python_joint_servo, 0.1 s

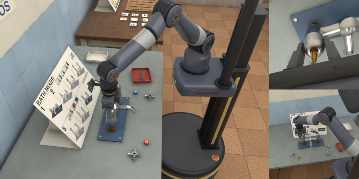R joints -40 57 55 0 68 46, 513 378 950, 0 0 -100, -11 -99 0, 42. Torso joints 549. Base. Camera 430 1111 1732, -2 -75 -66, -100 1 2
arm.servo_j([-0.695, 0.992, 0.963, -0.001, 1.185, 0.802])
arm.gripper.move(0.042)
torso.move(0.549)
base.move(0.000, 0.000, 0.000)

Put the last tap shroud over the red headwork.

arm.servo_j([-0.695, 0.994, 0.963, -0.001, 1.182, 0.801])
arm.gripper.move(0.058)
